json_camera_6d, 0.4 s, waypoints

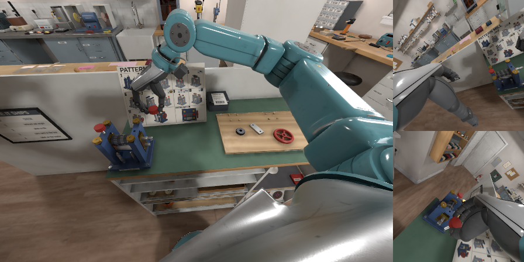R -138 -72 416, 1 67 74, -100 3 -1, 25, tips 15 27 124, 24 66 125, 6 66 126. L -375 -43 117, 0 67 74, 50 64 -58, 96, tips 15 12 123, 21 -106 124, 4 -106 125. Base. Head -30 48. Camera 1380, 0 -67 -74
{"right": {"position": [-0.138, -0.072, 0.416], "rotation": [0.028, 0.740, -0.672, -1.000, 0.026, -0.014], "gripper": 0.025, "thumb": [0.015, 0.027, 0.124], "index": [0.024, 0.066, 0.125], "middle": [0.006, 0.066, 0.126]}, "left": {"position": [-0.375, -0.043, 0.117], "rotation": [0.866, -0.371, 0.336, 0.501, 0.642, -0.581], "gripper": 0.096, "thumb": [0.015, 0.012, 0.123], "index": [0.021, -0.106, 0.124], "middle": [0.004, -0.106, 0.125]}, "base": [0.000, 0.000, 0.000], "head": [-0.523, 0.836]}

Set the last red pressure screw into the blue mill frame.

{"right": {"position": [-0.222, -0.058, 0.422], "rotation": [0.125, 0.735, -0.666, -0.992, 0.095, -0.081], "gripper": 0.010, "thumb": [0.015, 0.042, 0.120], "index": [0.023, 0.059, 0.123], "middle": [0.006, 0.059, 0.122]}, "left": {"position": [-0.374, -0.043, 0.117], "rotation": [0.866, -0.371, 0.335, 0.500, 0.642, -0.581], "gripper": 0.096, "thumb": [0.015, 0.012, 0.123], "index": [0.021, -0.106, 0.124], "middle": [0.004, -0.106, 0.125]}, "base": [0.000, 0.000, 0.000], "head": [-0.523, 0.836]}
